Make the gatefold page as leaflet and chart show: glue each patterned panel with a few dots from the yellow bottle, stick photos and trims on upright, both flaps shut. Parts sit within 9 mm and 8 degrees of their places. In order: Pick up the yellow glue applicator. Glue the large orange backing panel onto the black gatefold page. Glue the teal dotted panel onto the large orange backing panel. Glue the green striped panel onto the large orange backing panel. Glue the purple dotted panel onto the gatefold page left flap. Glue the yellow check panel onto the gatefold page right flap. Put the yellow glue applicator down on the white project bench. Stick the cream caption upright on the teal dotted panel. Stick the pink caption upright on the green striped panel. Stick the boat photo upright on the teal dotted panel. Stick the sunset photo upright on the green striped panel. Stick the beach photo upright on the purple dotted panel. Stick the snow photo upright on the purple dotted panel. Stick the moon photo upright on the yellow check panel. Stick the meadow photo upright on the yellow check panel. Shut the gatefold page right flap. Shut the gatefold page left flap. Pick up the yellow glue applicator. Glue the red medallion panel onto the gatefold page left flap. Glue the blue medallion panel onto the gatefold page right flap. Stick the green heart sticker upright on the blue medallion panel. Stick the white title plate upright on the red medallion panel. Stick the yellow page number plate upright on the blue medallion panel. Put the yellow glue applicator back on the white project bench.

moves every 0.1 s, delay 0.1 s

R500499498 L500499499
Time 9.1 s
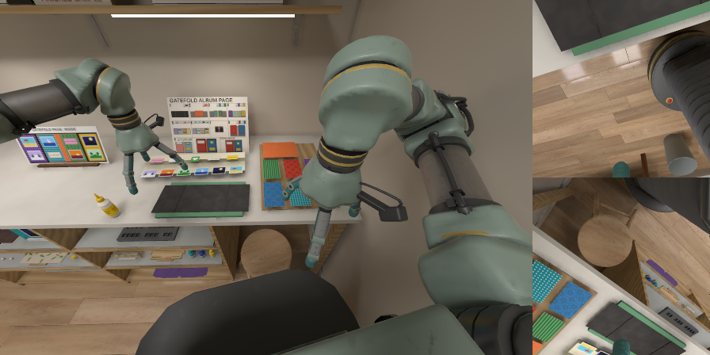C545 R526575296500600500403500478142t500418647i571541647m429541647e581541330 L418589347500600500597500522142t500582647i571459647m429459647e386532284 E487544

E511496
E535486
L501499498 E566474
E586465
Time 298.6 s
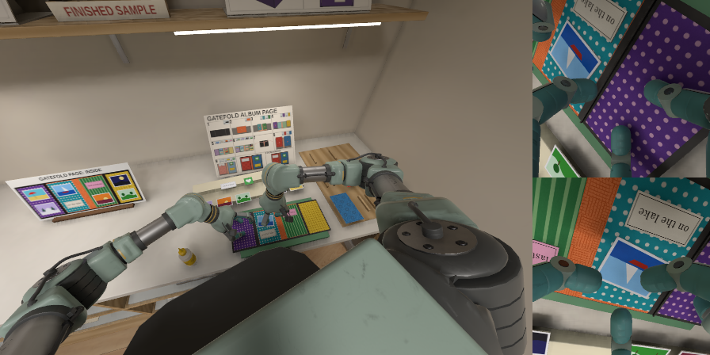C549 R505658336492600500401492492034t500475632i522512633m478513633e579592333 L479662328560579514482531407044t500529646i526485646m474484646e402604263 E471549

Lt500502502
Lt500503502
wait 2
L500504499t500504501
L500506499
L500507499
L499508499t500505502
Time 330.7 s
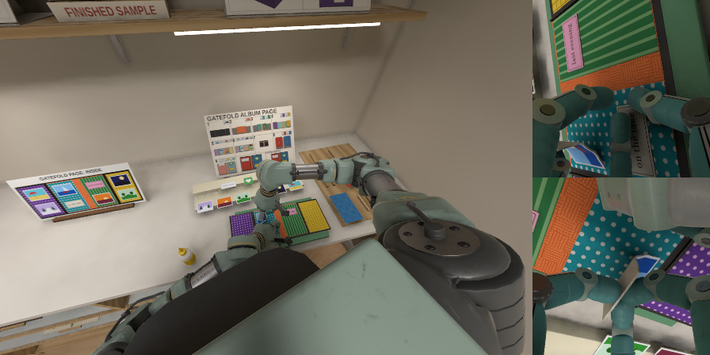C549 R499658339490599498403490477000t500491631i505505631m494505631e574593335 L510662323542571557548536420015t500515646i513492647m487492646e430631247 E471549

L495494496
L490492492500501500500t500504502m480497505
R500499499 L483493489500505499500t500497499
R501501498500500500500 L477495489501509499500t500495499m489500502
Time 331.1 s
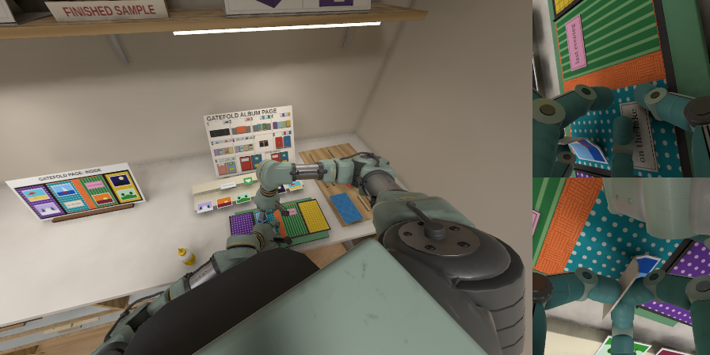C549 R499658338490599498403490477000t500491631i505505631m494505631e574593334 L507660320543571556547535419026t500520649i513492647m476489651e426630246 E471549

R502502499e502505496 L471496492501514499500t500495498m494501500e453478506
R503504499 L467497496501518499500m499502499
R503505500 L466497502500520499500m502503498
R504507500 L468497506500521499500m508502498
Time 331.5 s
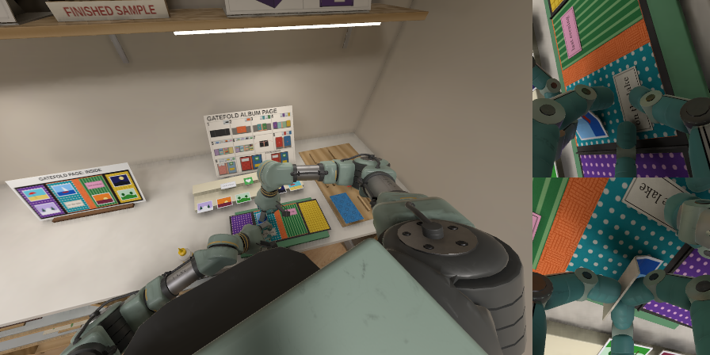C549 R500660339490599497403490477000t500491631i505505631m494505631e576594333 L498659319552570548533536413024t500516647i513492647m472491651e409621249 E471549

R504507500 L474497512500521499500m513502497
R504507499 L481497518501521499500m512501497
R502507499 L487497524501519498500
R501507499 L493497527501517498500m504500499
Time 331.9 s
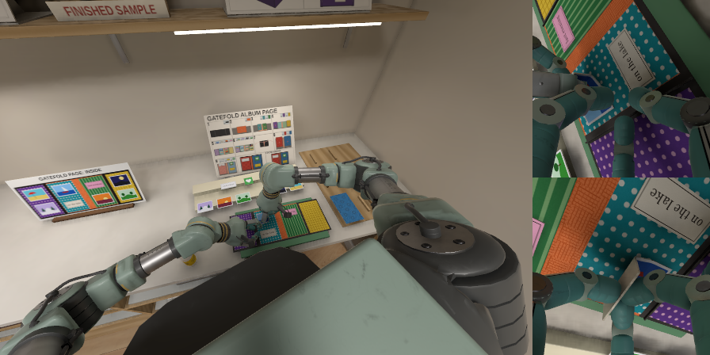C549 R502663339490599497403490477000t500491631i505505631m494505631e577596332 L490659323564569533509536407016t500515647i513492647m484492648e401606258 E471549

R501505499 L496497528501516498500
R500503498 L499496527501516498500
R500502498 L499496521501513498500
hold
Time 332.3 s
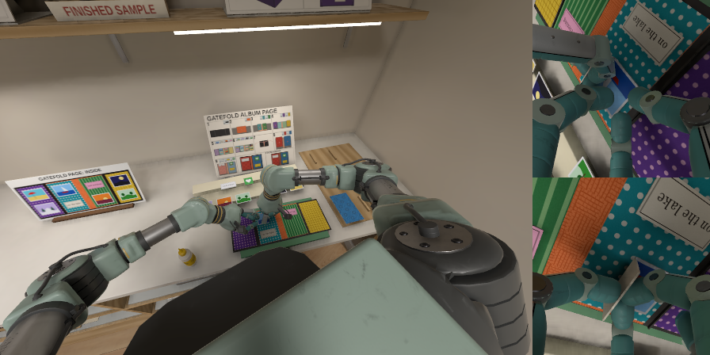C549 R502665339490599497403490477000t500491631i505505631m494505631e577597331 L488658334571567520492537407015t500515647i513492647m487492647e406602267 E471549

hold
L500499498
hold
hold
hold
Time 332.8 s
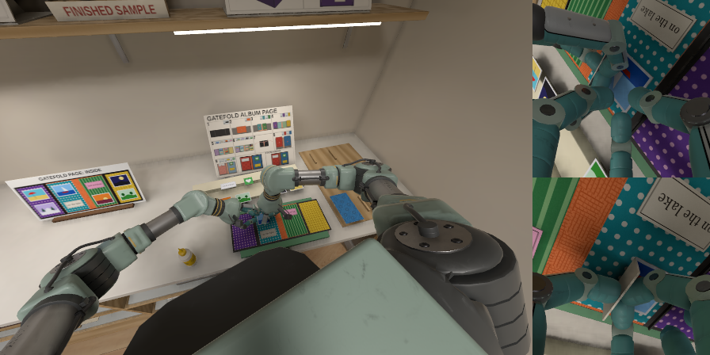C549 R502665339490599498403490477000t500491631i505505631m494505631e577597331 L489658336572567518488537408015t500515647i513492647m487492647e407602268 E471549

L504502499
L508505500500501500500
L511508500
L511508500
L509507500
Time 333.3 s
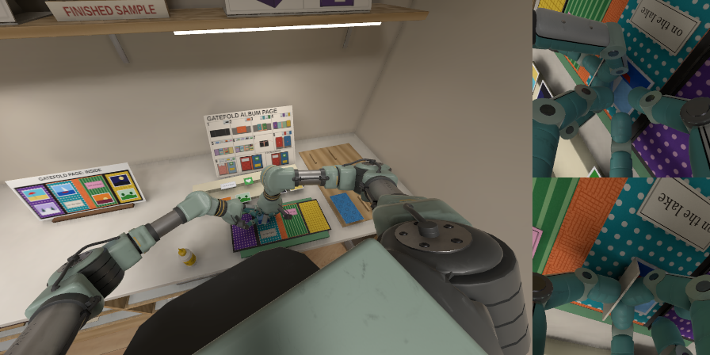C549 R502665339490599497403490477000t500491631i505505631m494505631e577597331 L492661336573567517487537408015t500515647i513492647m487492647e411604269 E471549

L506506500
L504504500
L501503499
L500504498
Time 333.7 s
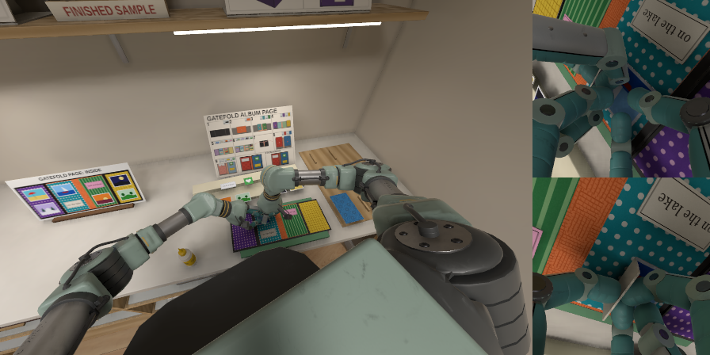C549 R502665339490599498403490477000t500491631i505505631m494505631e577597331 L494662337573567517487537408014t500514646i513492647m487492647e413605270 E471549

hold
Lm499501500
Lt500503502
Li500501500
Lt500504503m498502500
hold
Lt500505503
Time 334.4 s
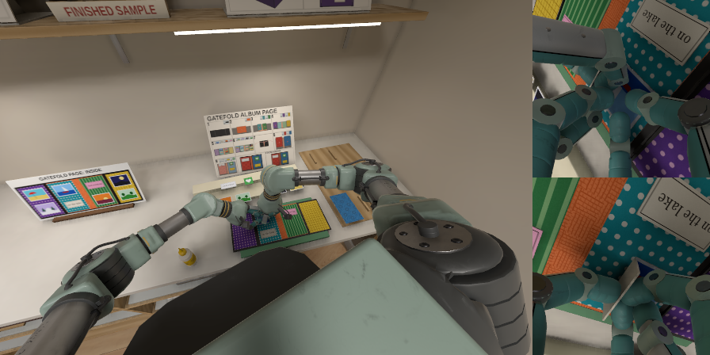C549 R502665339490599498403490477000t500491631i505505631m494505631e577597331 L494662337573566517488537408012t500512646i513492647m488493646e413605270 E471549

Lt500506502
Rt500511492i488492489m513492489 Lt500507502
R500499499t500504498i495497497m505497497
R501499499t500499500i501500500m499500500 Lt500507503m497501501
Rt500498500i502501500m498501500 Lt500507503
R502499499t500499500i500500499m500500499 Lt500508503m497500501
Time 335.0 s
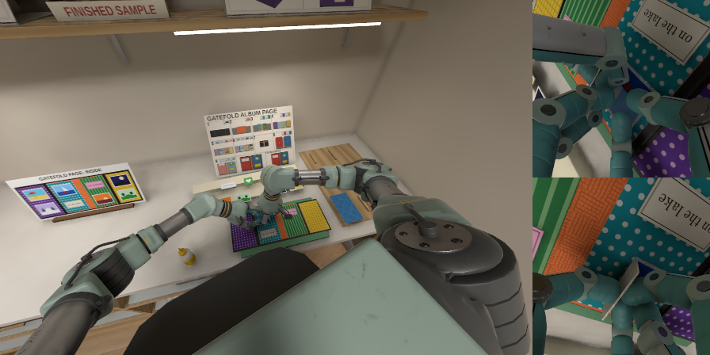C549 R502665339490599497403490477002t500490631i506505631m493505632e577597331 L494662337573566517488537408012t500513646i513493647m488493646e413605270 E471549

Rt500499500i501501500m500501500
R502498499t500496500i503502500m497502500
Rt500490501i508504501m492504501 Lt500508504
R502498499t500494500i505502501m495502501 Lt500509504
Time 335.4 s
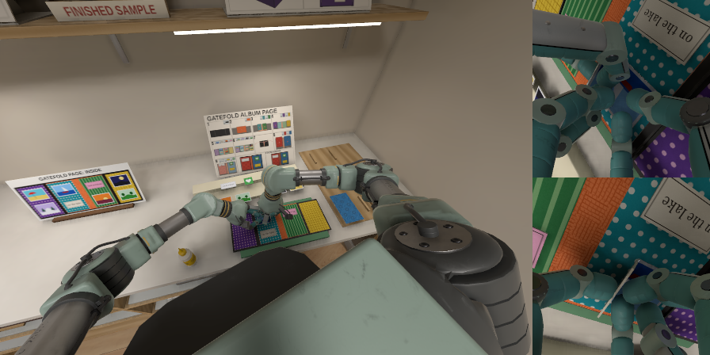C549 R503665339490599497403490477010t500484633i509507631m490507632e578596331 L494662337573566517488537408012t500514646i513493647m488494646e413605270 E471549

Rt500490500i508504501m492504501 Lm496499502
R503498500t500494499i505502501m496502501
Rt500490498i507503501m493503500
R504497501t500494498i504501501m497501500 Lt500509504
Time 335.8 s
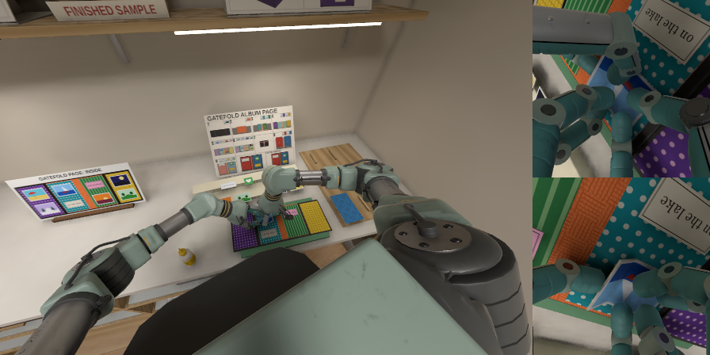C549 R503666339490599497403489477029t500475633i518511633m482510633e578597331 L494662337573566517488537408014t500514646i513493647m487492647e414605270 E471549

R504497502t500490499i506503500m495503500 Lm497499501
R504497501t500493499i504502500m496502500
Lt500509503
Rt500498498 Lt500510503
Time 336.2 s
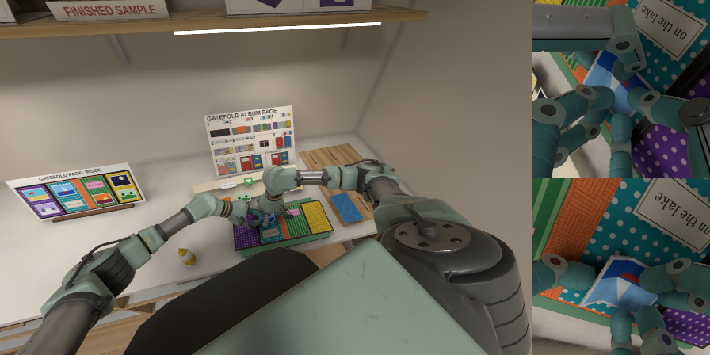C549 R504665339490599497403490477039t500467632i522513633m478513633e579596331 L494662337573566517488537408014t500514647i513493647m486492647e414605270 E471549

Rt500505500
Rt500506501
Rt500506501 Lm499501500
hold
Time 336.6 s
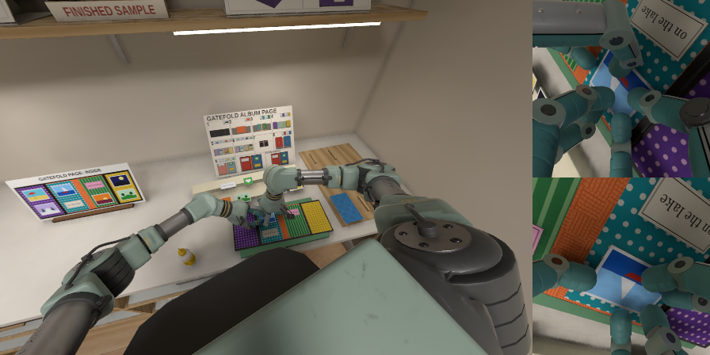C549 R504665339490599497403490477037t500473632i522513633m477513633e578596331 L494662337573566517488537408014t500515647i513493647m486492647e413605270 E471549

hold
R503489500 L497501497t500510503
R507480501 L497497497
R513474502 L499495498
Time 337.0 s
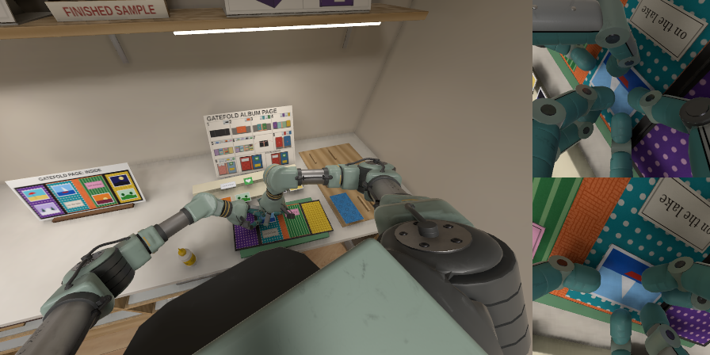C549 R505662339490599497403490477036t500474632i522513633m477513633e580594331 L494662337573566517488537408016t500517647i513493647m486493647e413605270 E471549

R520474503 L502494498m501500500
R529476504 L507496499500502501500
R537478506 L511498500t500501501
R541479507 L509501501t500498500
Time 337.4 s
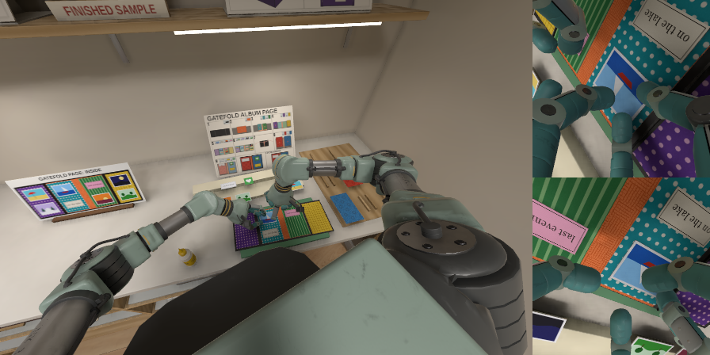C549 R515654341490599498403490477036t500474632i522513633m477513633e590586330 L496661337573567516486537408020t500523649i513493647m486493647e415604271 E471549

R541480508 L505504500501501500500t500497499
R537481507 L500506499t500496499
R531484505 L498507498t500497499
R519490503 Lt500498499
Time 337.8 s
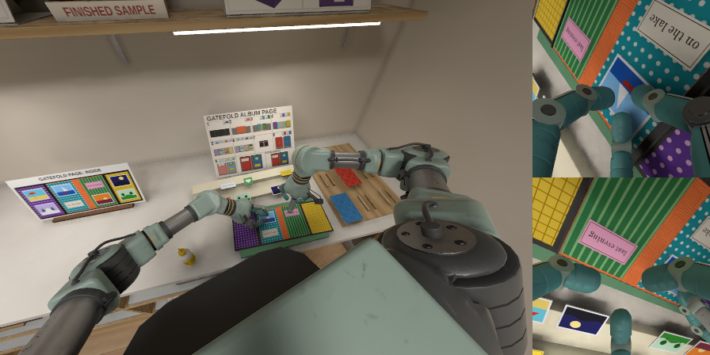C549 R528647345490599498403490477036t500474632i522513633m477513633e601578326 L497662338573567515485537408015t500516647i513493647m487493647e416605272 E471549

L498505499
R501499500
L498502500
L498498500t500503502
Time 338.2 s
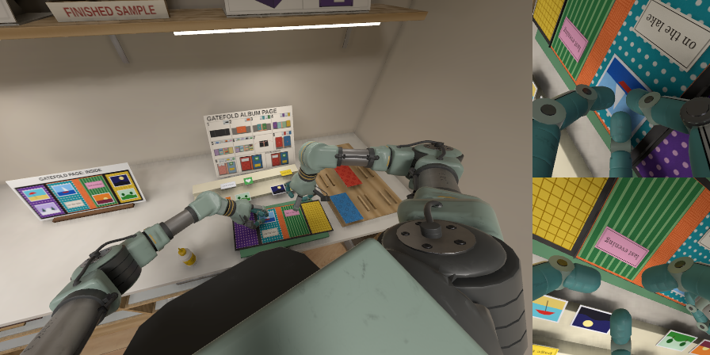C549 R531646345490599497403490477036t500474632i522513633m477513633e603576325 L497662337573566515485537408012t500513645i513493647m488493646e416605272 E471549

L500494500
L509493501t500503502
R500498499 L518494502500500500500t500502501
L518498501t500499500
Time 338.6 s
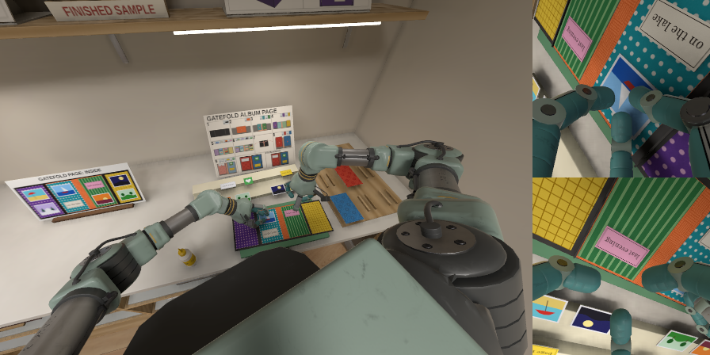C549 R531646345490599497403490477036t500474632i522513633m477513633e603576325 L500661338573567515485537408015t500516647i513493647m487493647e418604272 E471549

L509503500
L502506499t500499499
L499505499
hold
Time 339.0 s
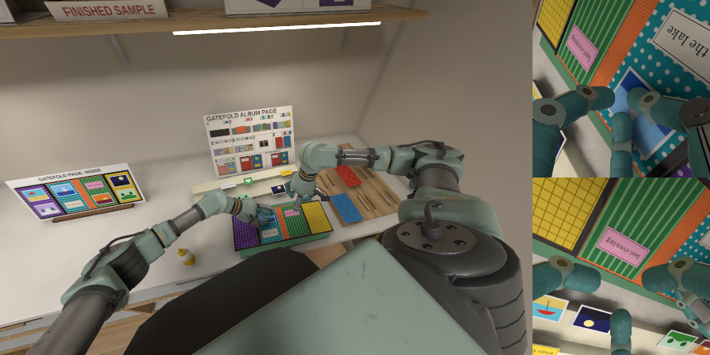C549 R531646345490599497403490477036t500474632i522513633m477513633e603576325 L503662339573566515485537408013t500513646i513493647m488492647e420605273 E471549

L498503499
hold
Lt500503502
hold
Lt500504502m498500500
hold
Lt500505503
Lm498501501
L499502499t500506503
L499498499m498501501
L501495499t500507503
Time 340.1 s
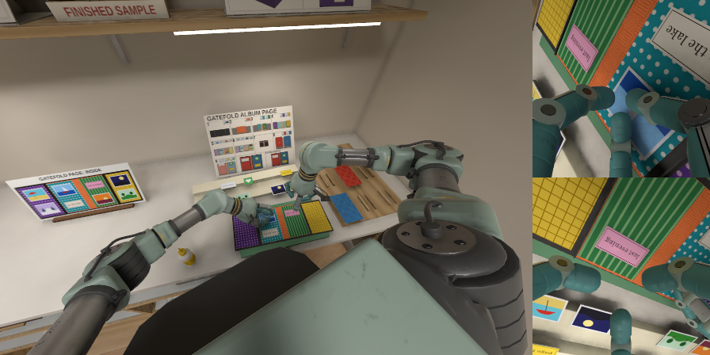C549 R531646345490599497403490477036t500474632i522513633m477513633e603576325 L503662339573567515485537408013t500513646i513493647m487493647e421605274 E471549

L510494501
L518494502m500499500e513495510
L517498501m501499500
L508502500t500498499
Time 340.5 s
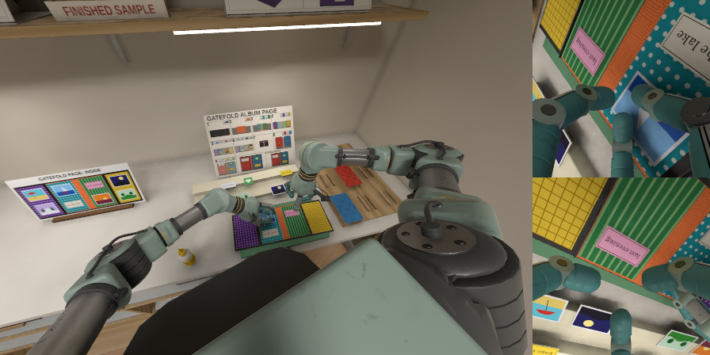C549 R531646345490599497403490477036t500474632i522513633m477513633e603576325 L507661339573567515485537408017t500519649i513493647m486493647e423604276 E471549

L501506499t500496498
L499506498t500497498
L499505499t500498499
hold
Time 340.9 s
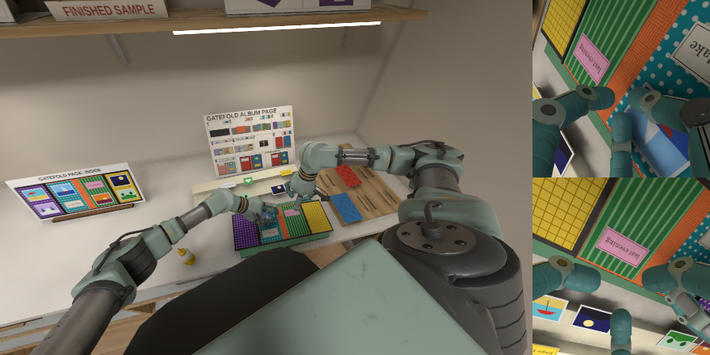C549 R531646345490599497403490477036t500474632i522513633m477513633e602576325 L508662340573567515485537408013t500514646i513493647m487492647e425604276 E471549

L499503499t500501501
L499502499t500503501
L499498498
L498493498t500504502m498501500
L492487497t500504502m497501500
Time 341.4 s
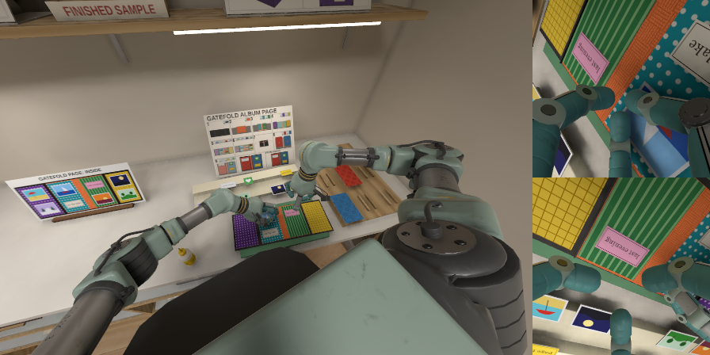C549 R531646345490599497403490477036t500474632i522513633m477513633e602576325 L508662340573567515485537408013t500514646i513493647m488493647e424604276 E471549

L486482496m499500500
L479480494t500499500
L474480492
L467480491
